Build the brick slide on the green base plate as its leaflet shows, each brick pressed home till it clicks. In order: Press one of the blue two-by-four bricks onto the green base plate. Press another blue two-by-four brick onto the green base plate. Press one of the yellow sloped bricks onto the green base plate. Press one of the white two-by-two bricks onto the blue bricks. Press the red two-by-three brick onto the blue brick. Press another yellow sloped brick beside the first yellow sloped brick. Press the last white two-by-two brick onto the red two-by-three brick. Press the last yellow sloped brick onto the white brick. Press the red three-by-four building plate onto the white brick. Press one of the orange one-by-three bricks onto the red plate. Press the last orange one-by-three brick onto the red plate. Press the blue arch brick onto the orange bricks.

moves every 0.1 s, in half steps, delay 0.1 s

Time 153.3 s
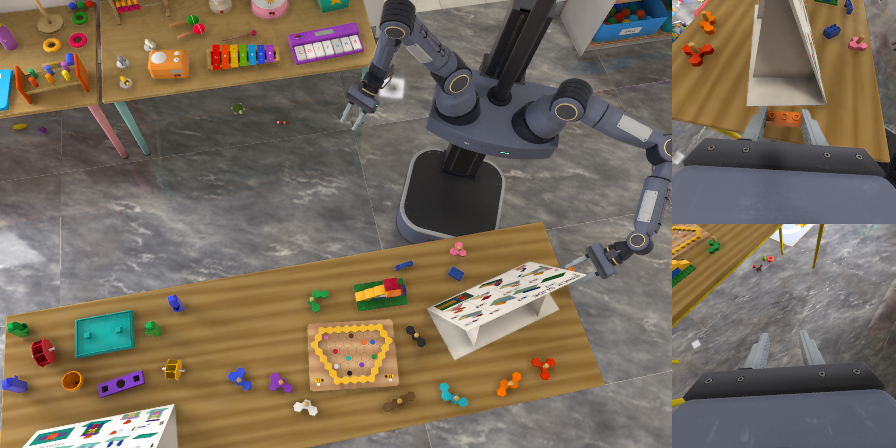C566 R521912534453568444423500564042e552796548 L710932402428565475469501595047e777867486

L526458595e534458587
L523460593e526456584
Re502502502 L523464591e520462586
L519468574
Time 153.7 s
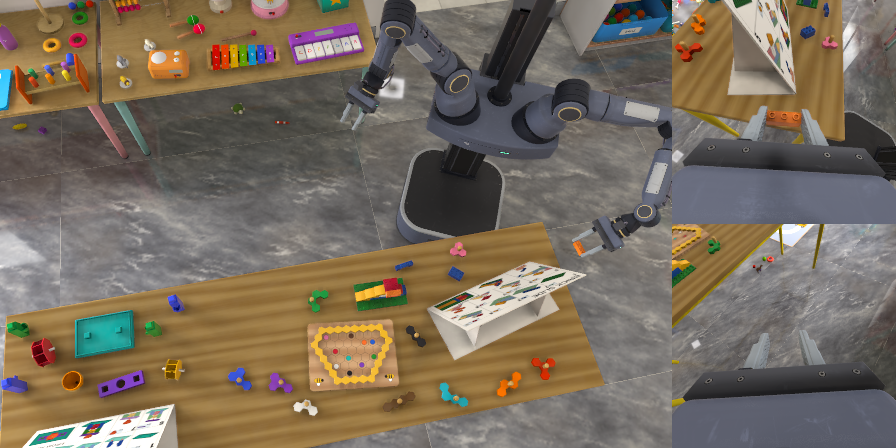C566 R521912533453568444423500564042e553796548 L716923423428565475468501595047e785857505

L514478550
L506490525502500502500
L502496508
hold
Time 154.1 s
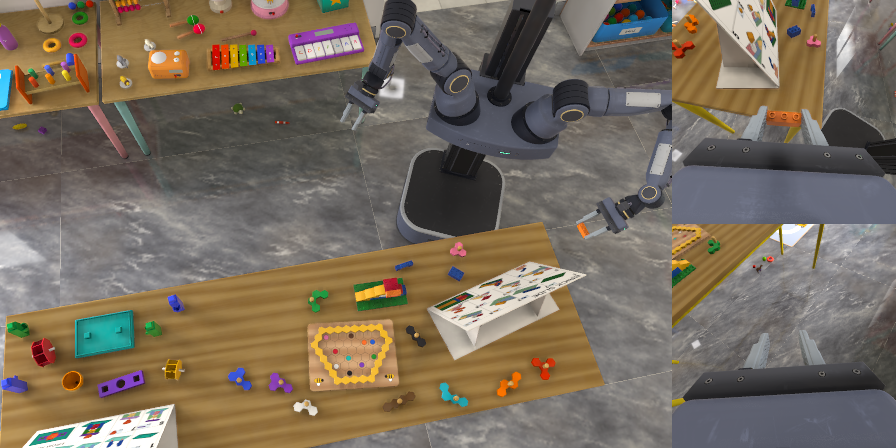C566 R521912534453568444423500564042e553796548 L719918435427564476468500595047e786852517

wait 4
L500500500
hold
hold
hold
B501498500
B504491500
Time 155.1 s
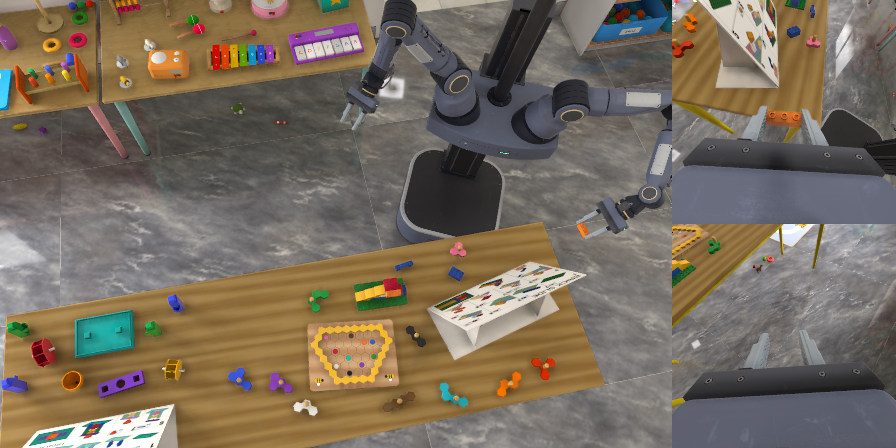C566 R521912534453568444423500564042e553796548 L719918434427564476469500595047e786852517

B509480500
B514470500
B517462500
B521454500
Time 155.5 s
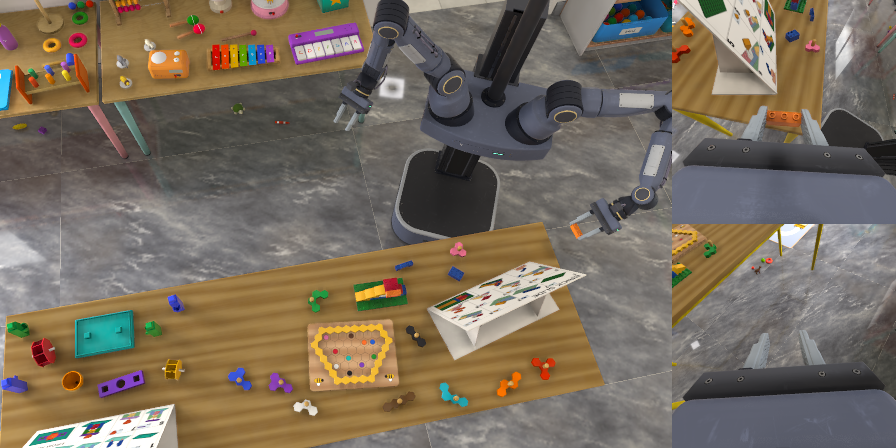C566 R513911532453568444423500564042e544796546 L711918433427564476468500595047e778852515

B523448501
B525444501
B526441500
B526442500
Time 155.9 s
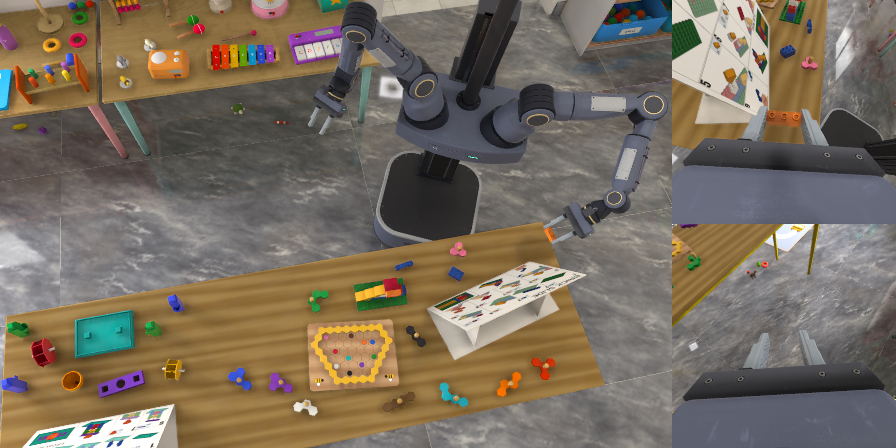C566 R489911528453568444423500564042e520796542 L686918429427564476468500595047e753852512

B526442500
B525445500
B523449500
B520455501
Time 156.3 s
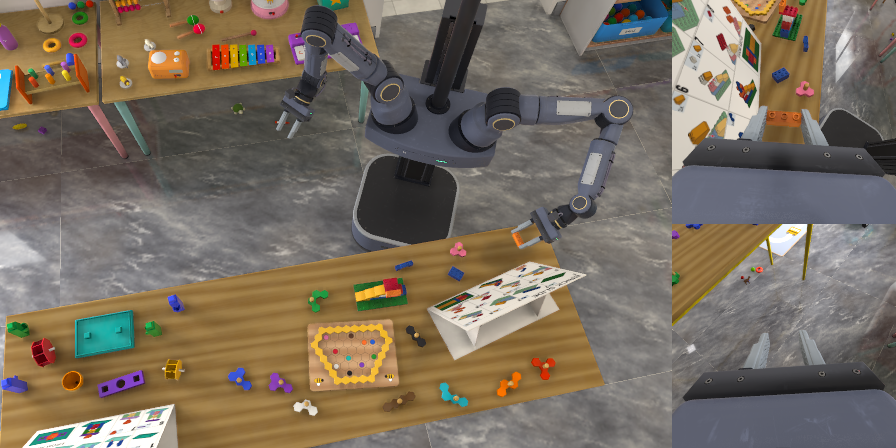C566 R461912524453568444423500564042e493796538 L659918425427564476468500595047e726852507

B516463501
B512472500
B508483500
B504493500
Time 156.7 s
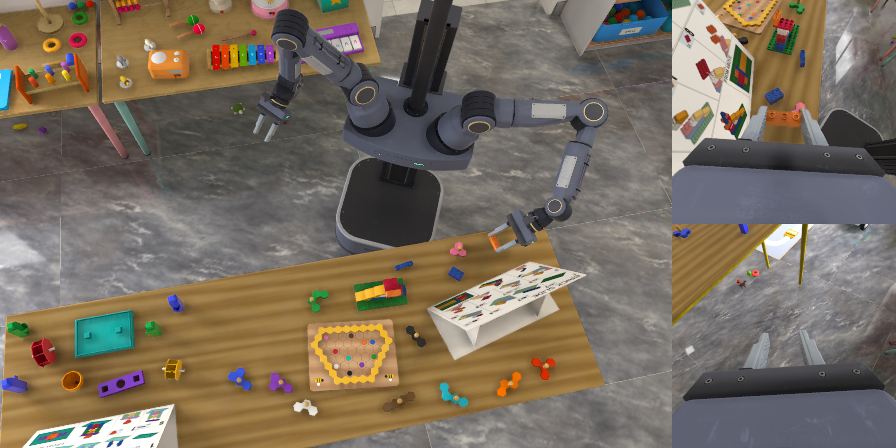C566 R442912521454569444423500564042e475796535 L640918422427564476468500595047e708852505

hold
hold
L500498502
hold
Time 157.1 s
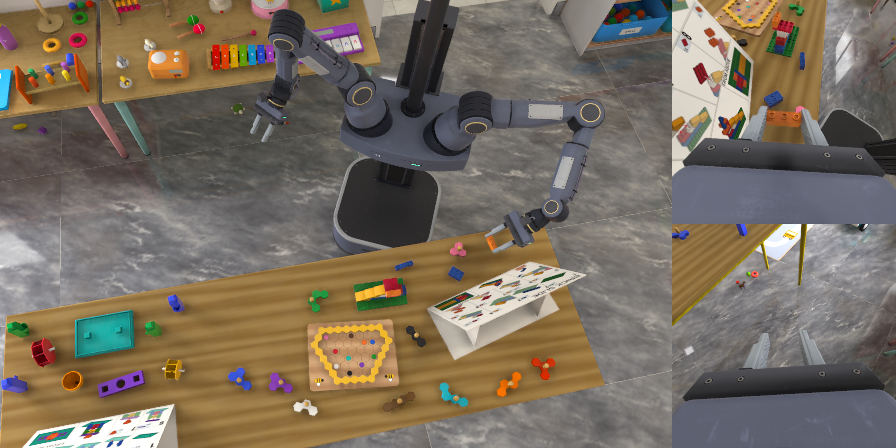C566 R441911520453568444423500564042e473796534 L639918422427564476468499595047e706852504

hold
hold
hold
L485500495500492500500
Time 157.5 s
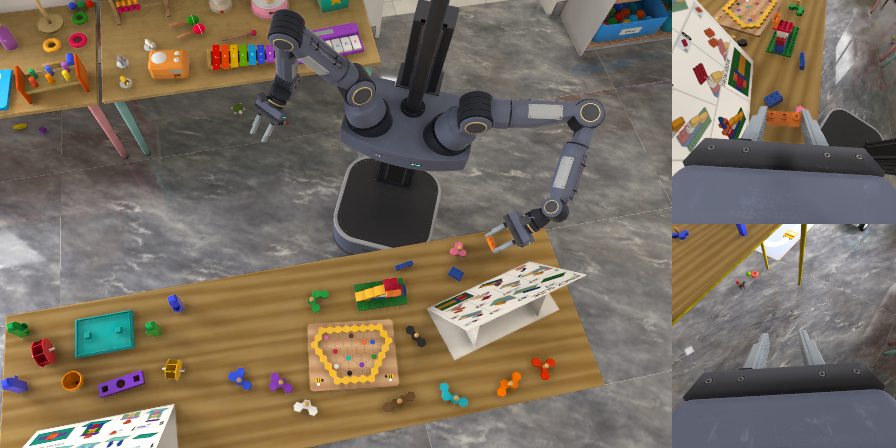C566 R441912520453568444423500564042e473796534 L639918422427564476468500595047e706852504

L467500489500484500500
L449500483500478500500
L438500479500472500500
L431500477500466498500
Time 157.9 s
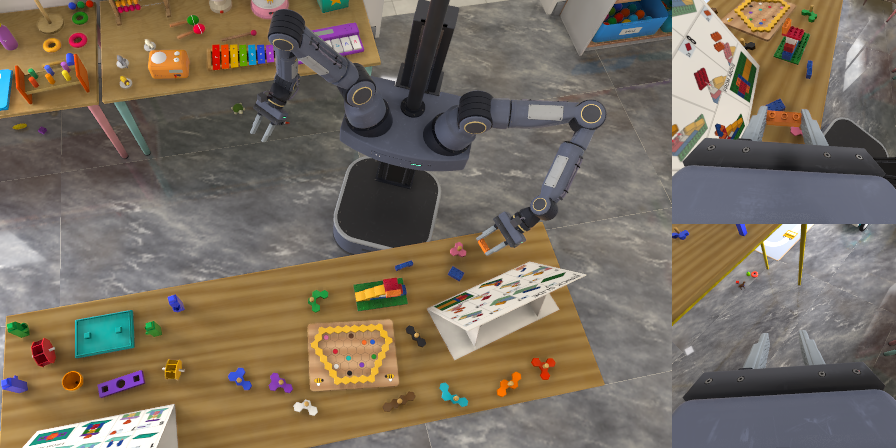C566 R441912520453568444423500564042e473796534 L631918418431564467456499590047e705849501

L422502475500462498500
L422500473500462500500
L424498472498464502500
L424498472498462500500e393428381
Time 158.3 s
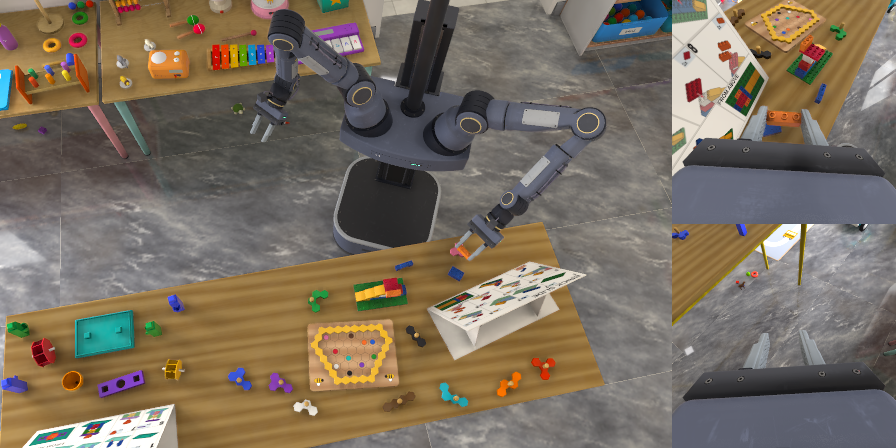C566 R441912520453568444423500564042e473796534 L614919413442564450433499575047e696832483

L426498474500462498500e386450389
L428500473500462498500e385470399
L426500474498462498500e387490409
L427500476500462498500
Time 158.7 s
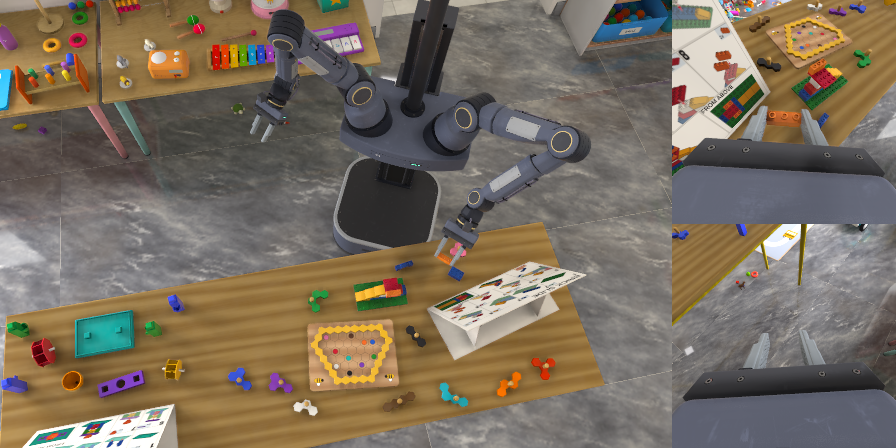C566 R441912520453568444423500564042e473796534 L597919406459564435415499552047e672821458

L425500478500462498500
L425500478500464500500
L426500480500464500500
L425500478500462500500
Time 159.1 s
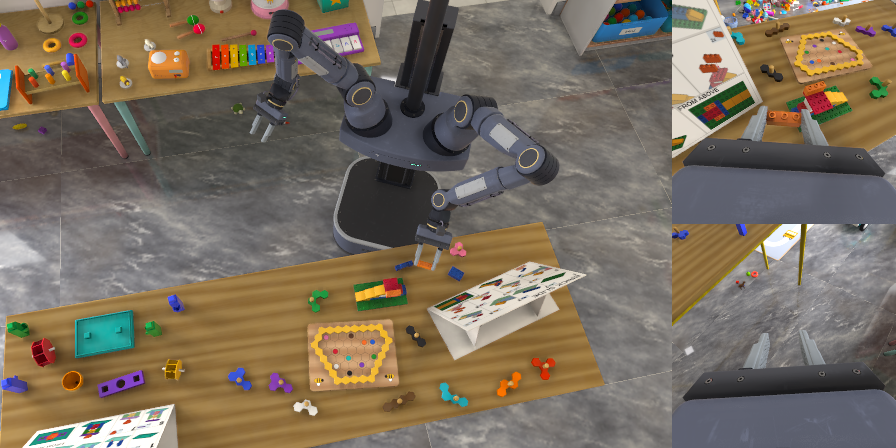C566 R441912520453568444423500564042e473796534 L581920401479564426404500527047e648823443

L423500479500462500500
L426504480500464500500
L430510483500464500500
L446522488500472500500
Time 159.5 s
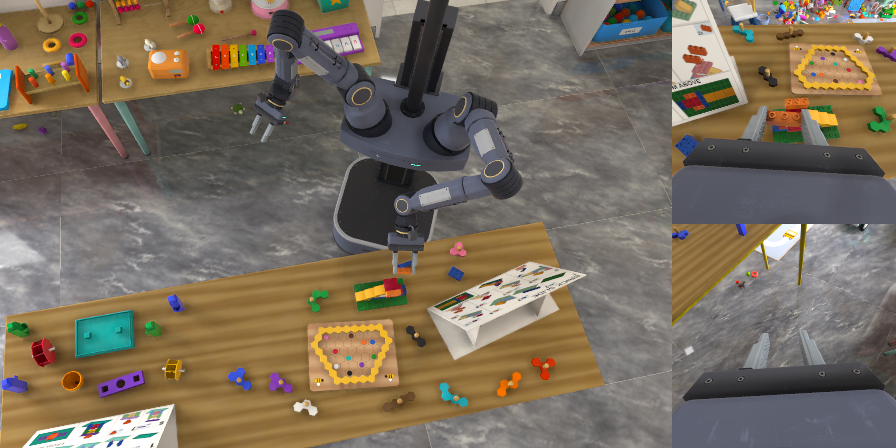C566 R441912520453568444423500564042e473796534 L564921396502564424400500498047e624830435

L466530494500482500500
L487528497498490500500
L498522500
L502510502
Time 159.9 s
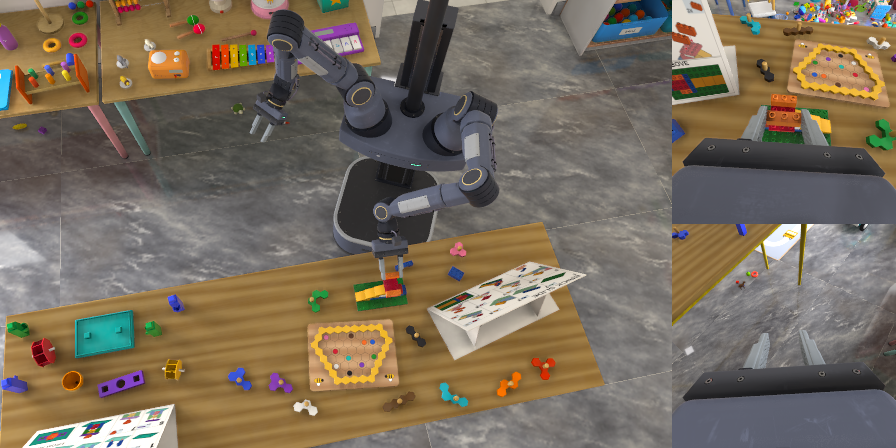C566 R441912520453568444423500564042e473796534 L557927394512564424401501485047e610838433

L502502500
hold
hold
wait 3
L505496503
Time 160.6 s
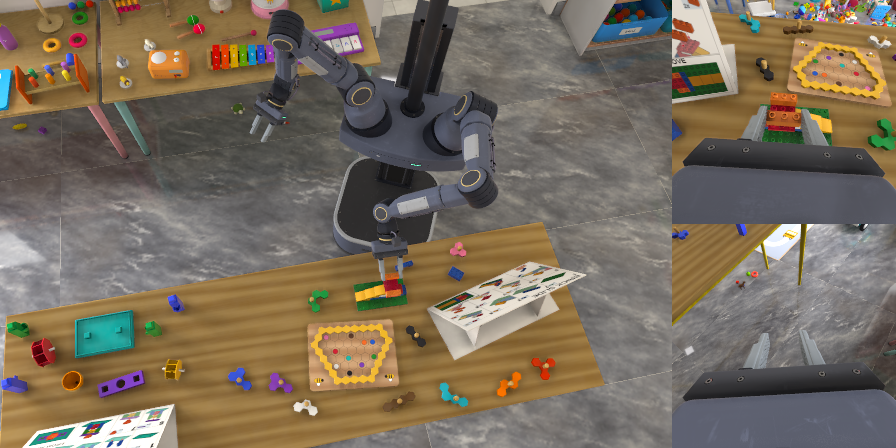C566 R441912520454568444423500564042e473796534 L557928394511564424401500485047e610840433

hold
L502498502
hold
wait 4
L502508500500500502500
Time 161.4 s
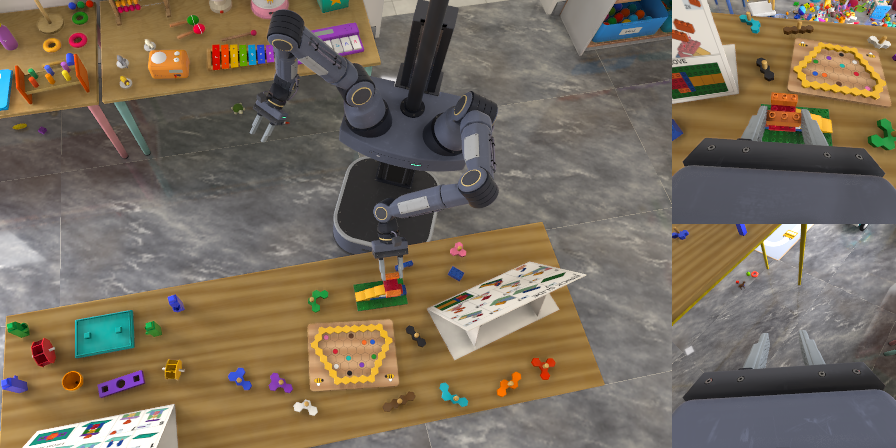C566 R441912520454568444423500564042e473796534 L557928394511564424401500485047e610839433

L502516498
L502520498
L502520502
L502518502
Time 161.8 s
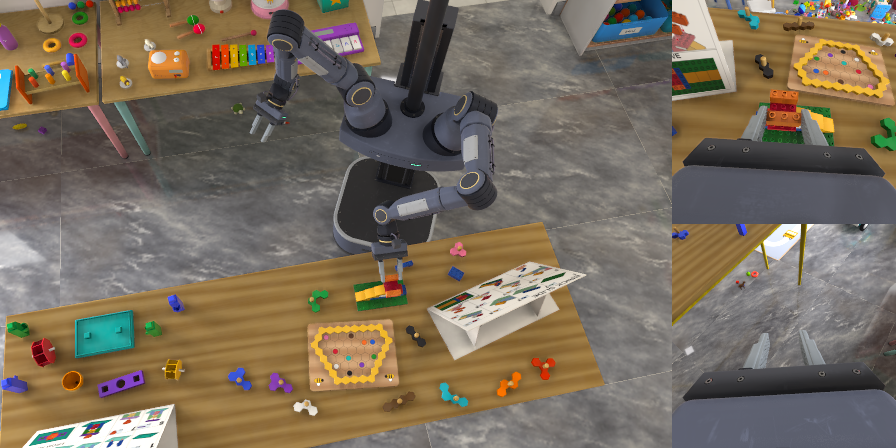C566 R441912520454568444423500564042e473796534 L557931394511564424401500485047e610842433

L502514502
L502512502
L502506502
L502502502
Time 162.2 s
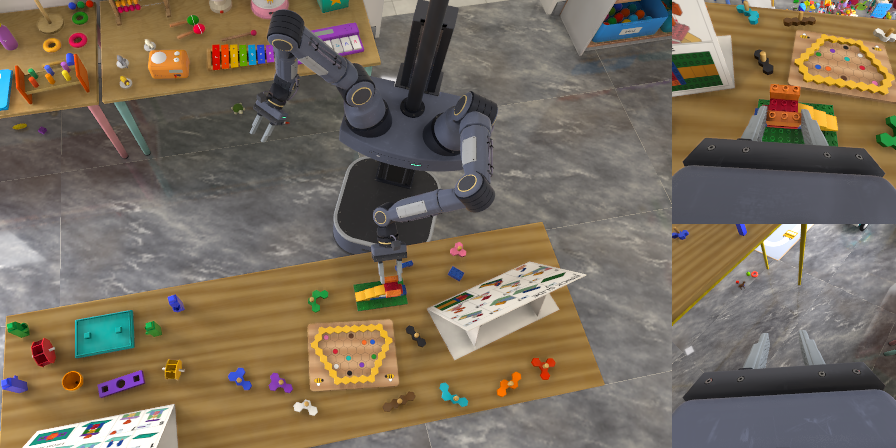C566 R441912520454568444423500564042e473796534 L557935394511564424401500485047e609844432

L502502502
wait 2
L502504502
L502506502502500500500
L502508502
L502512502
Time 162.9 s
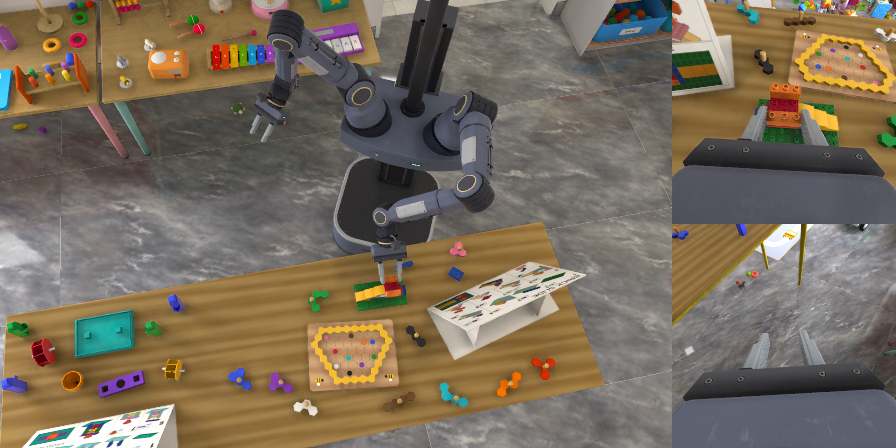C566 R441912520453568444423500564042e473796534 L557935394511564424401500485047e608845432

L502514502502500502500
L502512502
hold
L502510502
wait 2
L502504502
L502500502500500502511
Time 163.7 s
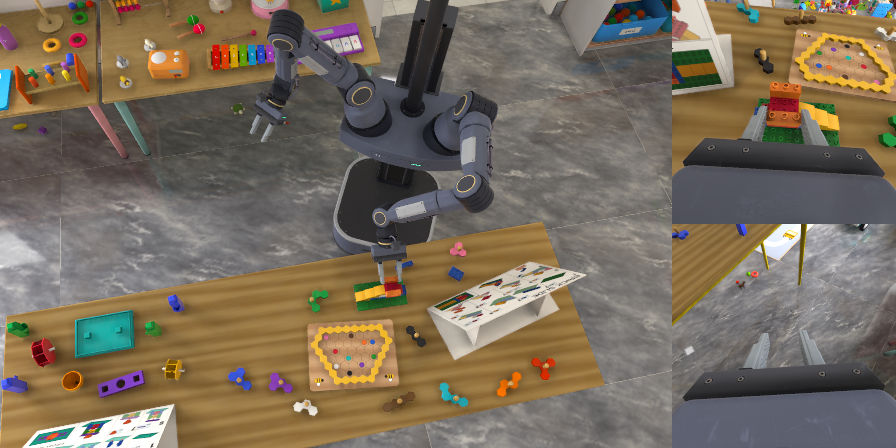C566 R441912520454568444423500564042e473796534 L557936394511564424401500485047e608846432

hold
hold
hold
hold
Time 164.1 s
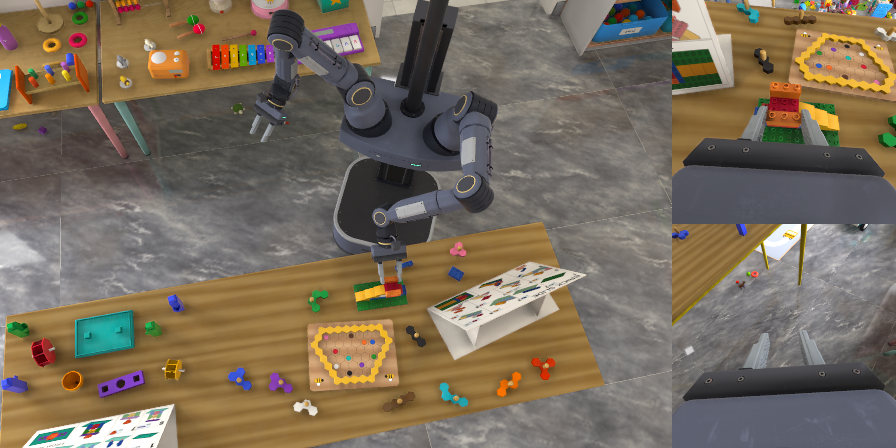C566 R441912520454568444423500564042e473796534 L557936394511564424401500485053e608845432

hold
hold
hold
L502482502
L503464503
